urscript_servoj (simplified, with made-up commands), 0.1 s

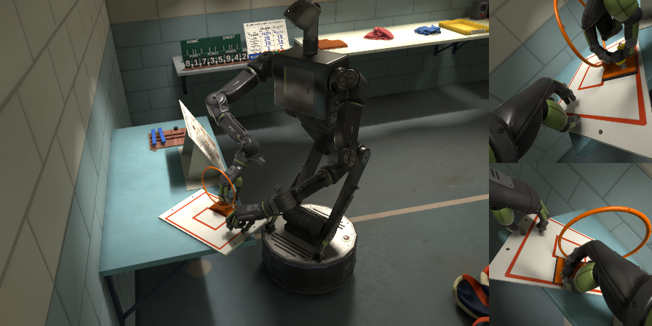R joints 70 11 -99 83 30 -74 100, 541 21 766, 7 7 -100, 98 -19 6, 20, tips 15 29 124, 23 64 126, 6 65 125, -10 40 66, -21 39 59. L joints 39 21 -31 54 88 -45 -67, 631 137 739, 26 -32 -91, -57 71 -41, 30, tips 15 -25 124, 24 -69 125, 6 -70 125, -10 -40 66, -22 -39 59. Torso joints 381. Base. Camera 1428 1037 1724, -59 -62 -51, -70 71 -6
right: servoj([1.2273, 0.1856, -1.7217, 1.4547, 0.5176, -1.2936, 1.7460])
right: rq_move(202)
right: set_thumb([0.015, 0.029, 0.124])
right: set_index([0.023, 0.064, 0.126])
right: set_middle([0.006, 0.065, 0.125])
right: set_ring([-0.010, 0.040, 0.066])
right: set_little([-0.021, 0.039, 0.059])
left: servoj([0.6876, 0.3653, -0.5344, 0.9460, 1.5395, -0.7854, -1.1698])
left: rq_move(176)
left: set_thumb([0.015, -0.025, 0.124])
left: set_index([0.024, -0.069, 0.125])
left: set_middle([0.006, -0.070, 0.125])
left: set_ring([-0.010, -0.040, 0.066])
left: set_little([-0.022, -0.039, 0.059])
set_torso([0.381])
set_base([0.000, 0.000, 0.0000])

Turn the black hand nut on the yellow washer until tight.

right: servoj([1.1730, 0.0188, -1.6243, 1.2495, 0.5578, -1.5934, 2.0364])
right: rq_move(249)
right: set_thumb([0.017, 0.044, 0.119])
right: set_index([0.022, 0.055, 0.123])
right: set_middle([0.006, 0.057, 0.122])
right: set_ring([-0.010, 0.040, 0.063])
right: set_little([-0.020, 0.039, 0.057])
left: servoj([0.6802, 0.3572, -0.5295, 0.9234, 1.5490, -0.7845, -1.1998])
left: rq_move(142)
left: set_thumb([0.014, -0.012, 0.125])
left: set_little([-0.021, -0.039, 0.060])
